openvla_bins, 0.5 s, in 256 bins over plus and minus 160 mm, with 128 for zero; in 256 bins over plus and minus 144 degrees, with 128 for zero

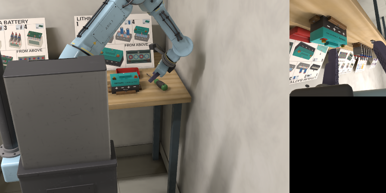R 47 -105 1548, -57 53 62, -31 56 -77, 52. Camera 835, 1 -86 -50

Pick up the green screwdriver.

162 111 228 133 149 157 184
